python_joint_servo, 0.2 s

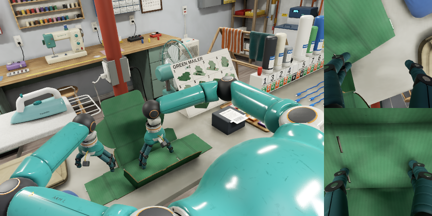R joints 107 43 -78 90 87 -83 -17, 531 -48 19, 3 0 -100, 5 100 0, 126, tips 0 -73 147, 12 72 147, -12 73 147. L joints 100 60 -69 91 79 -79 -75, 614 185 56, 24 -3 -97, 61 78 13, 117, tips 0 68 146, 12 -66 147, -12 -66 147. Torso joints 395. Base. Camera -115 323 674, 73 -47 -49, -59 -80 -9
right.servo_j([1.865, 0.749, -1.365, 1.568, 1.521, -1.454, -0.292])
right.gripper.move(0.126)
right.move_thumb(0.000, -0.073, 0.147)
right.move_index(0.012, 0.072, 0.147)
right.move_middle(-0.012, 0.073, 0.147)
left.servo_j([1.747, 1.054, -1.204, 1.586, 1.385, -1.382, -1.308])
left.gripper.move(0.117)
left.move_thumb(0.000, 0.068, 0.146)
left.move_index(0.012, -0.066, 0.147)
left.move_middle(-0.012, -0.066, 0.147)
torso.move(0.395)
base.move(0.000, 0.000, 0.000)

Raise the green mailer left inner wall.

right.servo_j([1.879, 0.762, -1.349, 1.581, 1.527, -1.460, -0.290])
right.gripper.move(0.123)
right.move_thumb(0.000, -0.069, 0.148)
right.move_index(0.012, 0.069, 0.148)
right.move_middle(-0.012, 0.074, 0.147)
left.servo_j([1.729, 1.082, -1.184, 1.615, 1.417, -1.397, -1.196])
left.gripper.move(0.099)
left.move_thumb(0.000, 0.059, 0.146)
left.move_index(0.012, -0.054, 0.147)
left.move_middle(-0.012, -0.055, 0.147)
